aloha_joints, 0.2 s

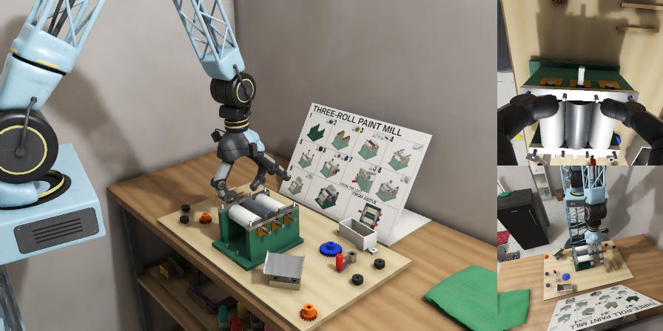R joints -4 29 5 130 -11 20 6, 548 63 141, 2 -2 -100, 98 22 2, 47, tips 0 -37 159, 30 123 158, 0 34 160, -30 124 158. Torso joints 577. Base. Camera 84 -971 720, 39 83 -41, 89 -45 -6
[-0.065, 0.509, 0.087, 2.267, -0.192, 0.351, 0.104, 0.31, 0.000, -0.037, 0.159, 0.030, 0.123, 0.158, 0.000, 0.034, 0.160, -0.030, 0.124, 0.158, 0.577, 0.000, 0.000, 0.000]

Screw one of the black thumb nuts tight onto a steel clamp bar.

[-0.064, 0.507, 0.089, 2.266, -0.192, 0.355, 0.103, 0.31, 0.000, -0.037, 0.158, 0.030, 0.124, 0.157, 0.000, 0.034, 0.160, -0.030, 0.124, 0.157, 0.577, 0.000, 0.000, 0.000]
